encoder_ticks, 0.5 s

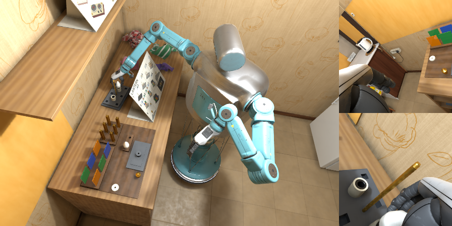R joints 64 94 -100 91 44 -22 68, 358 -624 91, 0 0 -100, 86 -51 0, 27, tips 15 26 124, 24 68 125, 7 68 125. L joints 84 44 -51 140 69 -115 80, 376 171 388, 0 0 -100, -100 0 0, 96, tips 15 12 123, 21 -106 124, 4 -106 125. Torso joints 378. Base. Camera 807 391 1271, -41 -41 -82, -77 63 7
2771,3114,906,3083,2550,1803,2820,27,15,26,124,24,68,125,7,68,125,2999,2548,1469,3642,2834,738,2955,96,15,12,123,21,-106,124,4,-106,125,378,0,0,2048

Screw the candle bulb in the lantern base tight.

2797,2995,956,3092,2543,1304,3353,12,17,41,120,22,59,123,6,60,123,2999,2548,1469,3642,2834,738,2956,96,15,12,123,21,-106,124,4,-106,125,378,0,0,2048
